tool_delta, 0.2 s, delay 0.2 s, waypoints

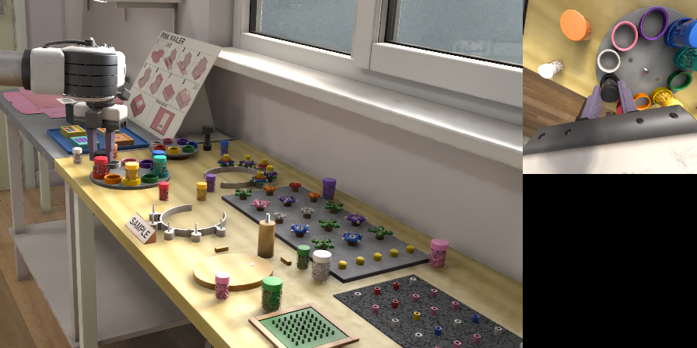R -348 442 1450, -1 100 0, 97 1 -23, 29. Base. Camera 488, 2 31 95, 100 -5 0

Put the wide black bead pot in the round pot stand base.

R500500500500500500510
